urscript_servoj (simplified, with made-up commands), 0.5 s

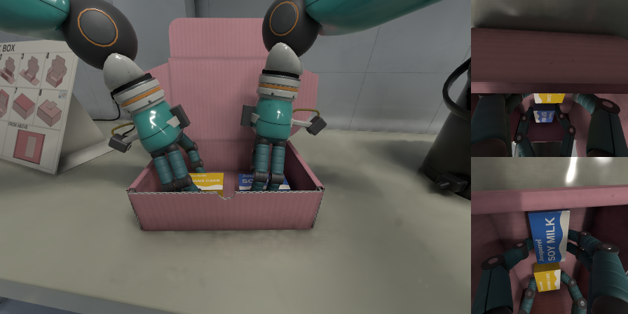R joints 94 38 -94 85 106 -66 -120, 461 -39 25, -10 14 -99, -99 -3 10, 47, tips 0 -32 146, 12 32 147, -12 32 147. L joints 93 52 -98 99 102 -44 -120, 465 69 26, 6 -37 -93, 100 3 5, 51, tips 0 35 146, 12 -33 146, -12 -33 147. Torso joints 489. Base. Head 0 27. Camera 199 0 215, 89 0 -46, 0 -100 0
right: servoj([1.6473, 0.6584, -1.6322, 1.4751, 1.8449, -1.1523, -2.1013])
right: rq_move(160)
right: set_thumb([0.000, -0.032, 0.146])
right: set_index([0.012, 0.032, 0.147])
right: set_middle([-0.012, 0.032, 0.147])
left: servoj([1.6170, 0.9104, -1.7065, 1.7304, 1.7791, -0.7760, -2.0928])
left: rq_move(151)
left: set_thumb([0.000, 0.035, 0.146])
left: set_index([0.012, -0.033, 0.146])
left: set_middle([-0.012, -0.033, 0.147])
set_torso([0.489])
set_base([0.000, 0.000, 0.0000])
set_head([0.0008, 0.4795])

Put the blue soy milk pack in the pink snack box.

right: servoj([1.6491, 0.6596, -1.6320, 1.4767, 1.8448, -1.1531, -2.1004])
right: rq_move(139)
right: set_thumb([0.000, -0.038, 0.146])
right: set_index([0.012, 0.037, 0.147])
right: set_middle([-0.012, 0.036, 0.147])
left: servoj([1.6172, 0.9102, -1.7079, 1.7333, 1.7752, -0.7751, -2.0890])
left: rq_move(123)
left: set_thumb([0.000, 0.040, 0.146])
left: set_index([0.012, -0.046, 0.147])
left: set_middle([-0.012, -0.039, 0.147])
